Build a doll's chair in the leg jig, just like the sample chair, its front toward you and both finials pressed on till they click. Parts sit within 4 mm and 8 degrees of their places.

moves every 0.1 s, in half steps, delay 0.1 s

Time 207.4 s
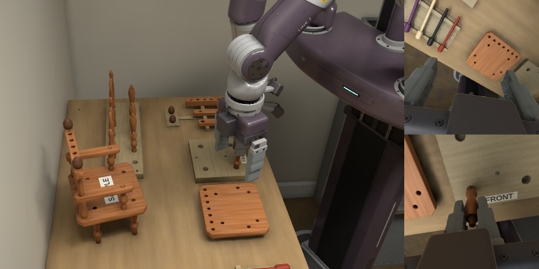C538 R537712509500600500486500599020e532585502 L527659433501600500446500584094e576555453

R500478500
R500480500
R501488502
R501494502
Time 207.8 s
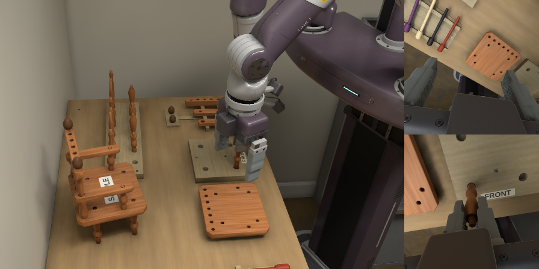C538 R536708509500600500486500599020e533581503 L527659433501600500446500584094e576555453

hold
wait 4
R501500502
hold
hold
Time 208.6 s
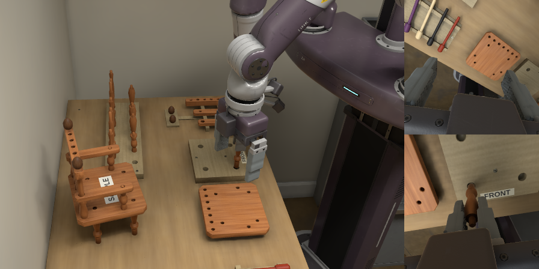C538 R536708509500600500486500599020e533581504 L527659433501600500446500584094e576555453

hold
R503500501
R501506502
R500510500
R500510500
R501510502
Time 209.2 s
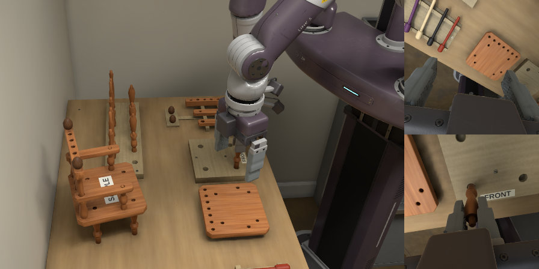C538 R536709509500600500486500599020e533582503 L527659433501600500446500584094e576555453

R501510502
R503510501
R503510501
R503510501
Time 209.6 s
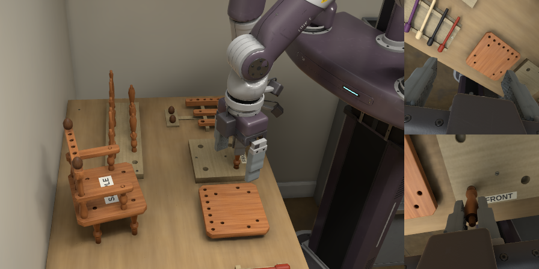C538 R536712509500600500486500599020e532585503 L527659433501600500446500584094e576555453

R501498502
hold
hold
hold
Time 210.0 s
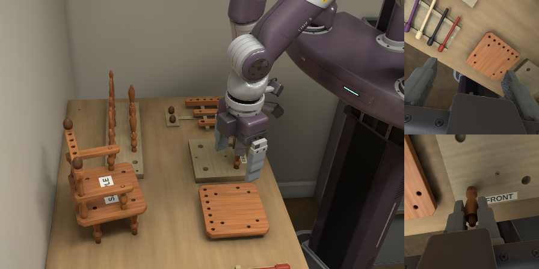C538 R536712509500600500486500599020e532585503 L527659433501600500446500584094e576555453

hold
hold
hold
R503500501
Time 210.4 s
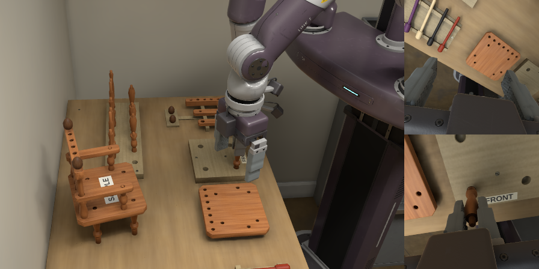C538 R536712509500600500486500599020e532585503 L527659433501600500446500584094e576555453

R503504501
hold
R501498502
hold
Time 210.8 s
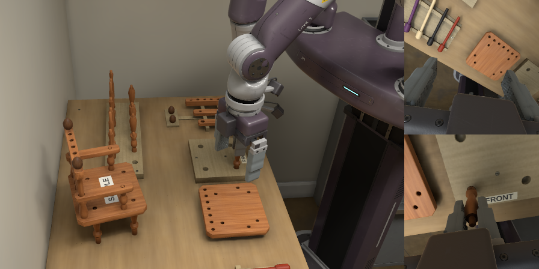C538 R536712509500600500486499599020e532585502 L527659433501600500446500584094e576555453

hold
hold
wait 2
R503490501
R503480501
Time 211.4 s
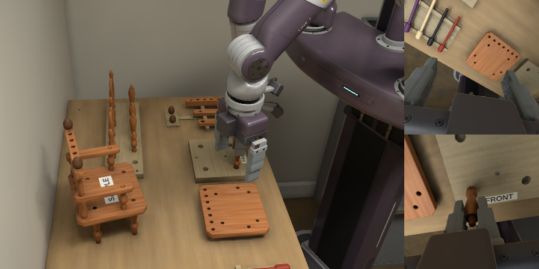C538 R536712509500600500486500599020e532585503 L527659433501600500446500584094e576555453

R501476502
R501478502
hold
hold
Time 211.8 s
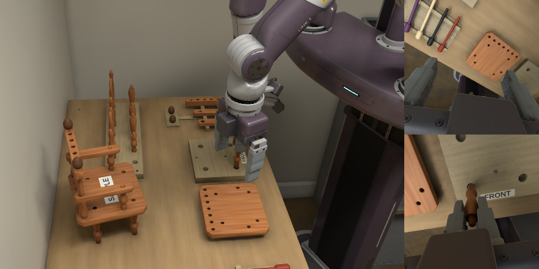C538 R536708509500600500486500599020e533581504 L527659433501600500446500584094e576555453

hold
hold
hold
R500502500
R500506500
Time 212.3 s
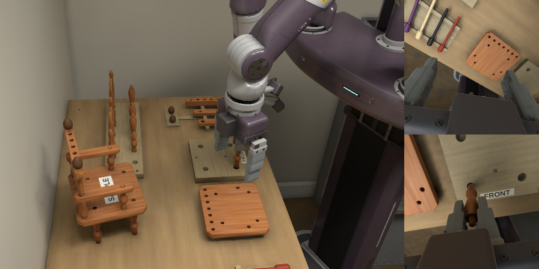C538 R536708509500600500486500599020e533581504 L527659433501600500446500584094e576555453

R500510500
R500510500
R501512502
R501510502
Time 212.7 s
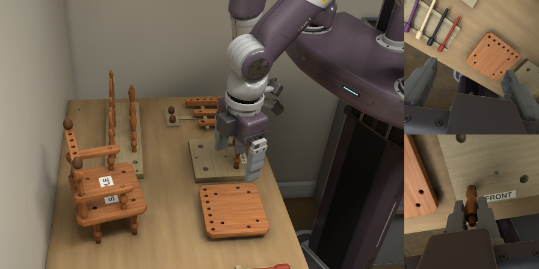C538 R536710509500600500486500599020e533583503 L527659433501600500446500584094e576555453

R501510502
R503510501
R503508501
R501498502
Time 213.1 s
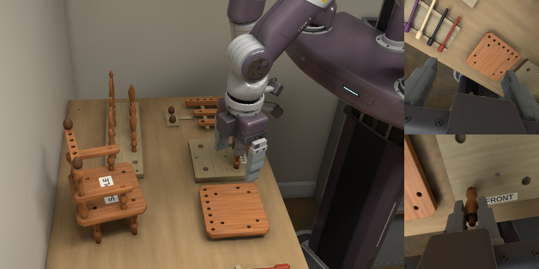C538 R536712509500600500486499599020e532585503 L527659433501600500446500584094e576555453

hold
hold
hold
hold
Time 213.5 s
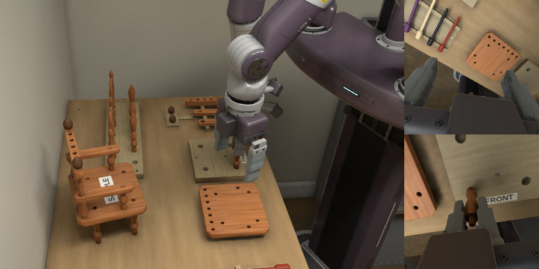C538 R536712509500600500486500599020e532585503 L527659433501600500446500584094e576555453

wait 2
R503502501
R503504501
hold
R501498502
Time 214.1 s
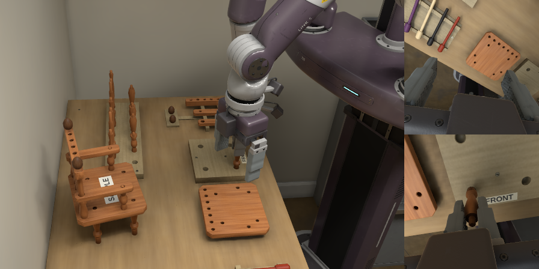C538 R536712509500600500486499599020e532585503 L527659433501600500446500584094e576555453

hold
hold
hold
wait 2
R503490501
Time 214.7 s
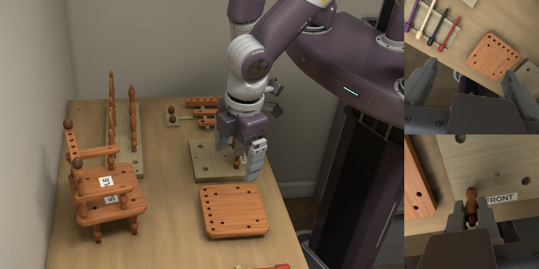C538 R536712509500600500486500599020e532585503 L527659433501600500446500584094e576555453

R503480501
R503476501
R503480501
R501488502
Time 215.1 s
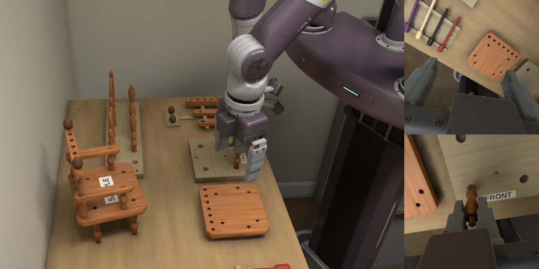C538 R536709509500600500486500599020e533582504 L527659433501600500446500584094e576555453

R501494502
hold
hold
hold
R503502501499500503500
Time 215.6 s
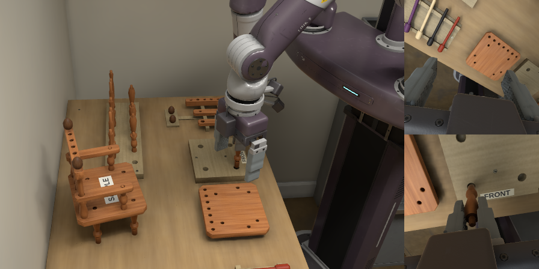C538 R536708509500600500486500599020e533580504 L527659433501600500446500584094e576555453

R503504501498500505500
R503506501
R503508501
R501510502501500502500
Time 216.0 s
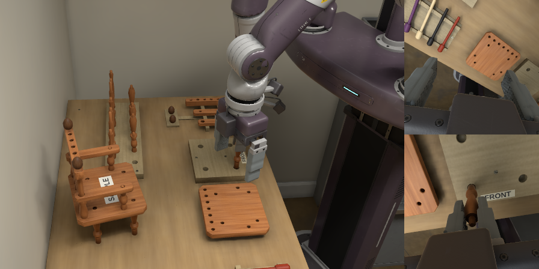C538 R536709509498600500486500599020e534582503 L527659433501600500446500584094e576555453

R501510502
R500508500
R501508502
R501508502
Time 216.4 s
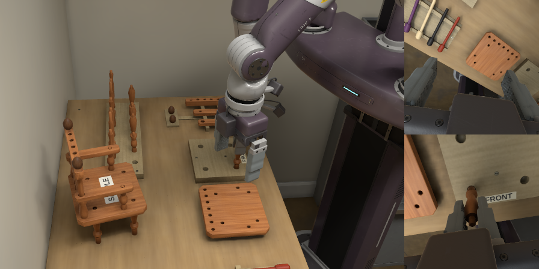C538 R536711509497600500485499599020e534584502 L527659433501600500446500584094e576555453

R503508501
R503506501
R501498502
hold
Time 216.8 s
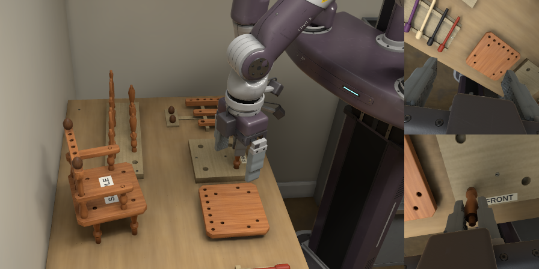C538 R536712509497600500486499599020e534585502 L527659433501600500446500584094e576555453

hold
hold
hold
hold
hold
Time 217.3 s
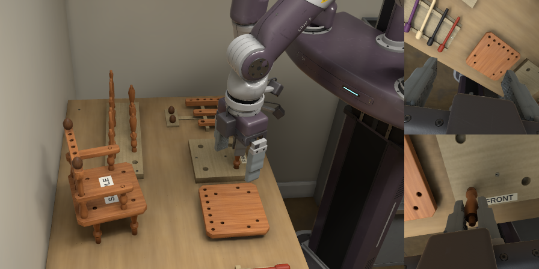C538 R536712509497600500486499599020e533585502 L527659433501600500446500584094e576555453

R503502501
R503504501
R501498502
hold
hold
